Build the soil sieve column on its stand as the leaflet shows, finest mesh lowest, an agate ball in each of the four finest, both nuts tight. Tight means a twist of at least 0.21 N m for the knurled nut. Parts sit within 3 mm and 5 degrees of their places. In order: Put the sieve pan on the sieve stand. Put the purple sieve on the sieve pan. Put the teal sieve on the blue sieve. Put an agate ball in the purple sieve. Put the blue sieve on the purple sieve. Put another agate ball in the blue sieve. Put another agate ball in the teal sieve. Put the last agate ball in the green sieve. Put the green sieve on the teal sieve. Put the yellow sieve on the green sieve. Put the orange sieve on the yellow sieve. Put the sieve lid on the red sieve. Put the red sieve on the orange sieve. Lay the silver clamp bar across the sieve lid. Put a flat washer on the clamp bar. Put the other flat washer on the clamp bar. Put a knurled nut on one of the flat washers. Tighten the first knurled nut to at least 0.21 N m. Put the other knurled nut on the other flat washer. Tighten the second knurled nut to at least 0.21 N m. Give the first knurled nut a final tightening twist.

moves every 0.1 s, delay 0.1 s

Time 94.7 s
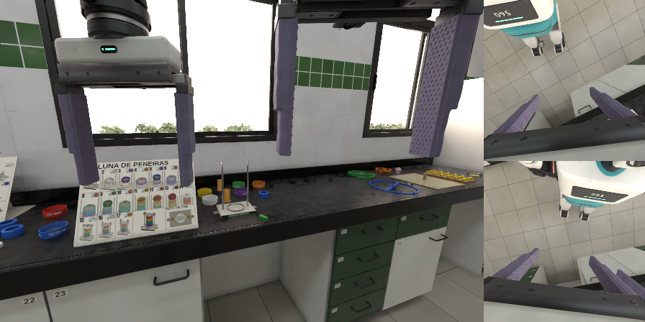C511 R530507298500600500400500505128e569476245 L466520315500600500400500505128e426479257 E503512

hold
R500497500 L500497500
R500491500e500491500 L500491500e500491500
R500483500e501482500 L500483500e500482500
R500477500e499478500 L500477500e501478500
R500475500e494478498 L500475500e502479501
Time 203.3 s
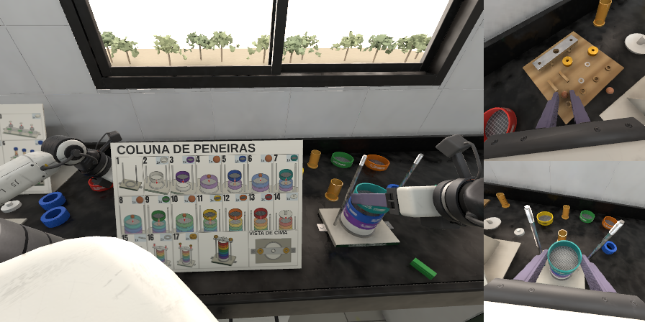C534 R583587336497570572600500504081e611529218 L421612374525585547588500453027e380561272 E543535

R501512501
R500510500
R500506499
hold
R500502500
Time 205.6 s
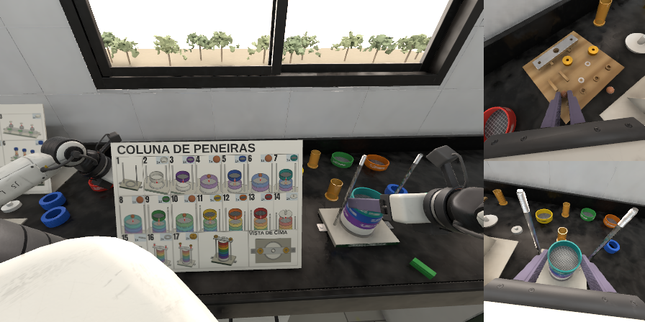C534 R583591336498569572600500503084e611532218 L421612374525584547588500453016e380561272 E543535

R500499499 L500499501
R500490491e503491491 L500489501
R501482481e506487483 L500477501
R506479473500501500500e508486476 L502473502500501500500
R512481470499503500500e508486472 L504474506500503500500
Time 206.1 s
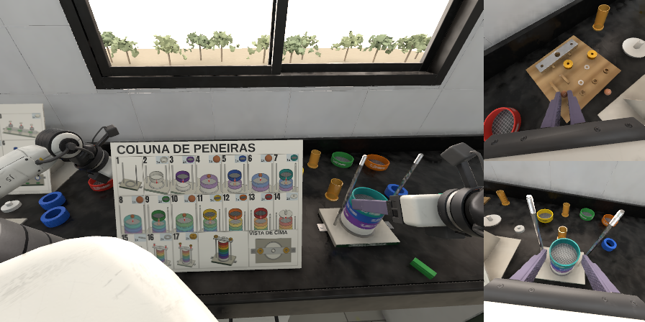C534 R584586330498570572600500503089e612529214 L421606375525585547588500453016e379560272 E543535

R526489469497508500500 L507470514501506499500
R539496468496512500500 L510465522502509499500
R548501469496513500500 L513461528503511499500e505492536
R550504471496513501500 L515460531503512498500e508491541
R550506473496512501500 L515460533503513498500e510487542
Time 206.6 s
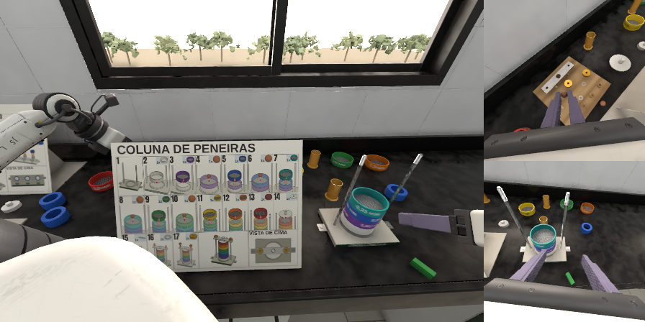C534 R602582313510573567599500485089e617525197 L426588385534583545580500440016e380556285 E543535

R550506474496512501500 L515460533503513498500e513485542
R550506474496513501500 L517460533503513498500e517483543
R548506475496512501500 L518460532503512498500
R539506480497510501500 L521461530503511498500
R527505486498507500500 L525463528502509498500
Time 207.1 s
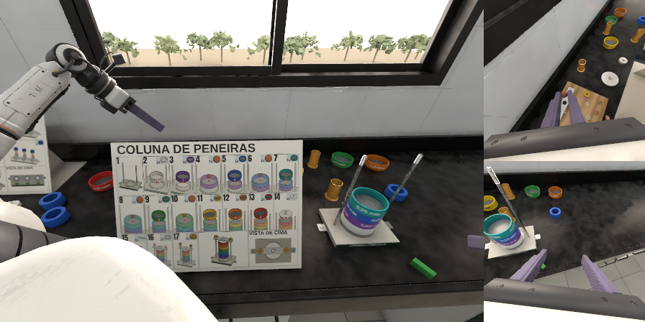C534 R629585298523578558593501463089e618526185 L436566402548579538562499422016e389547308 E543535

R514502493 L530464525502507499500
R505500498499501500500 L534465522501506499500
L538467518501503500500
L542470513
L545474508500499501500
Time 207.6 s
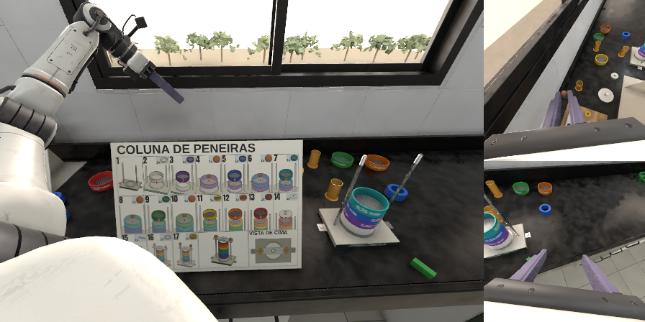C534 R634586296525579556591500459089e618527183 L454547414553578533553500415016e405534327 E543535

L547477505499497501500
L548480501499495502500e522482511
L549483497499494502500
L549485493499493502500
L549489490498492502500
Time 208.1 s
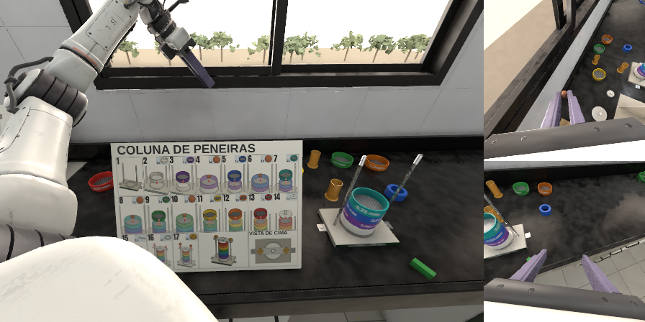C534 R634586296525579556591500459089e618527183 L480535414548580536560500420016e419525335 E543535

L548491486498491502500
L548492482498491502500
L547494479498491502500
L546496477498490502500
L544498475497489502500
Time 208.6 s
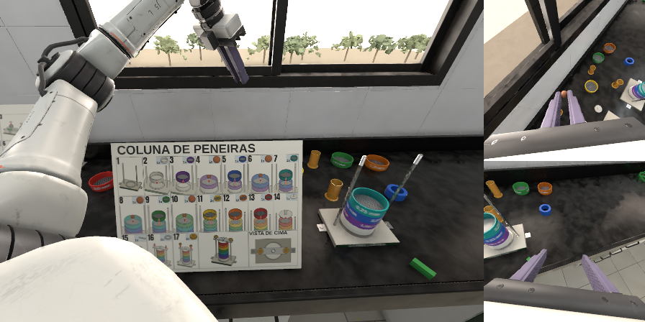C534 R634586296525579556591500459089e618527183 L509531403537584541574500433016e435517339 E543535

L544499472497489502500
L543500470497490502500e532484500
L542501469497490501500
L540502468497489501500
L539504466497489501500
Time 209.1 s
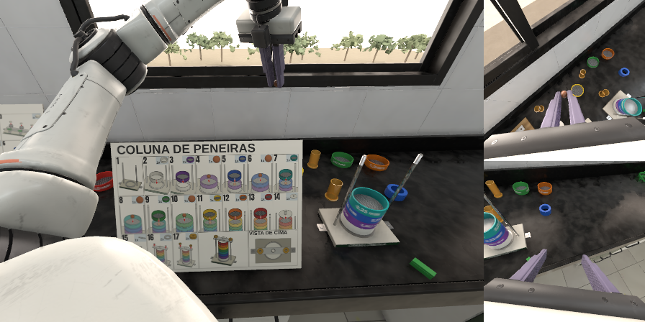C534 R634586296525579556591500459089e618527183 L529531389526587542585500447016e449511339 E543535

L539505465497489501500
L538505465497489501500
L537506464497488501500
L537507463497488501500
L537508463497489501500
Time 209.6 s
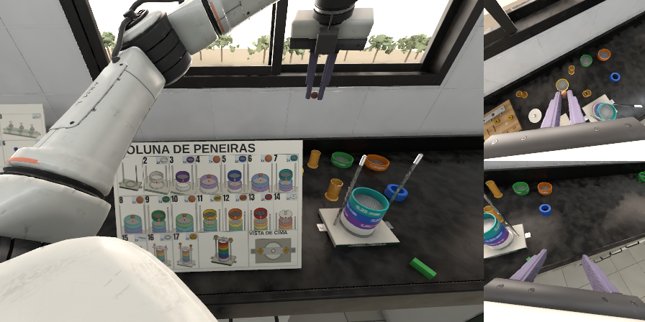C534 R634586296525579556591500459089e618527183 L552534367514590542595500470016e475505333 E543535

L536508463497489501500
L536509464497489500500
L537511464498489500500
L537513464498489500500
L536515464497489500500
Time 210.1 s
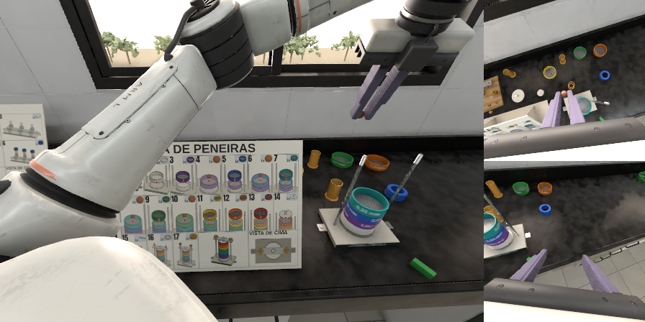C534 R634586296525579556591500459089e618527183 L570539349505592539599500488016e494504323 E543535

L532520468497490500500
L527525473498492500500
L517529484499495499500
L506533494
L500539501
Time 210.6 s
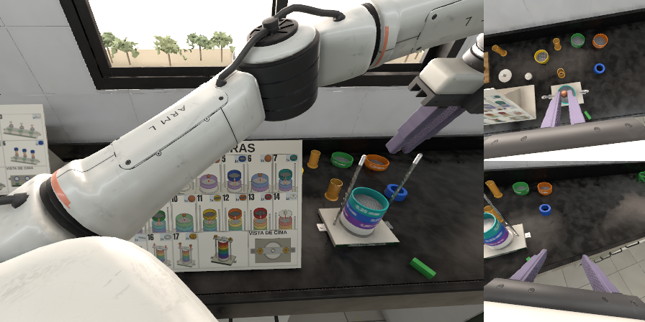C534 R634586296525579556591500459089e618527183 L583552335499593536600500503016e512509309 E543535

L500543501
L500544500
L500543499
L500535500
L500524500
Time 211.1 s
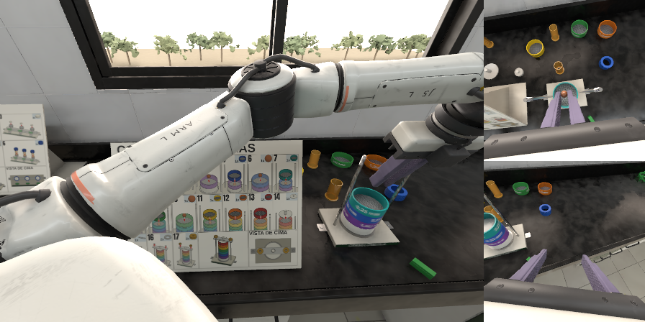C534 R634586296525579556591500459089e618527183 L583575335499593536600500503016e510520318 E543535

L500512500
hold
hold
L500514499
L500527498
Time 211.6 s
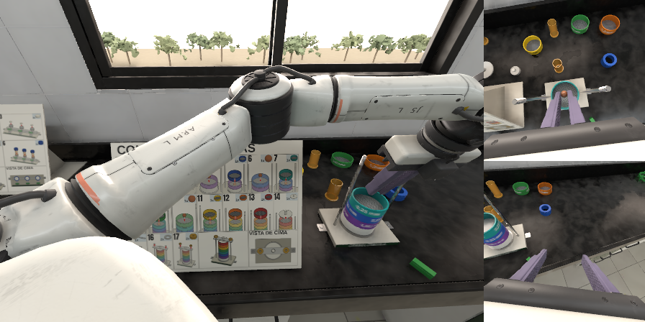C534 R634586296525579556591500459089e618527183 L583580335499593536600499503016e509523319 E543535

L500528499
L500520500500500500510
L500510500500500500508
L500503500
hold
